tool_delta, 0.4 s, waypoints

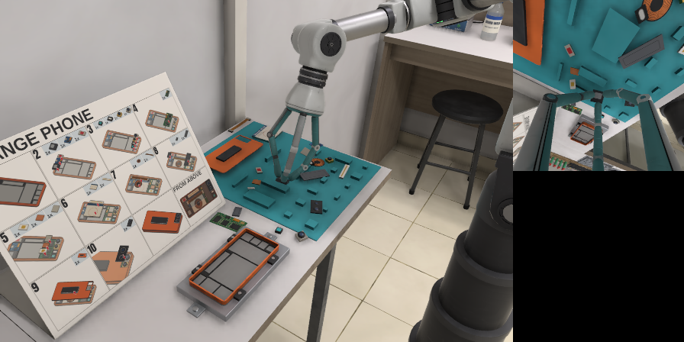R 78 572 824, -22 93 -31, 80 -1 -59, 19, tips 0 -15 199, 15 8 199, -14 7 199. Base. Camera 626, 1 56 83, 100 -3 0

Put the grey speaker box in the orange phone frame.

R429518524497510422485t500502500i494497498m506498498 B500500500
